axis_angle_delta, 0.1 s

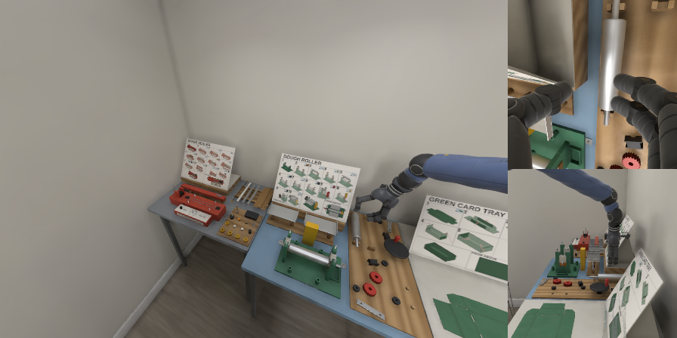R 918 -235 148, 0 34 -94, -2 -94 -34, 48, tips 0 -36 176, 15 34 178, -15 35 178. Base. Camera 140 30 828, 75 35 -56, 42 -91 -1

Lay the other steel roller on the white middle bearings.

position: 0.3 -0.1 -3.8; rotation: 0.15 -0.23 0.96 1.8; gripper: 4.8; thumb: 0.0 0.1 0.0; index: 0.0 -0.1 0.0; middle: 0.0 0.0 0.0
base: 0.0 0.0 0.0
